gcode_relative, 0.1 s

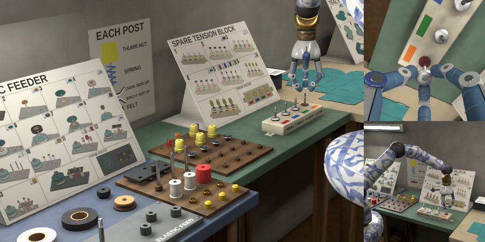R 406 -428 95, -1 0 -100, 97 -26 -1, 23, tips 0 -20 147, 17 9 147, -17 10 146. Base. Camera -34 1266 582, 44 -84 -32, -89 -45 -4

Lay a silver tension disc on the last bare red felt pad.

G91 G1 X0.1 Y-0.1 Z-4.2 A0.0 B0.0 C0.0 S7.7
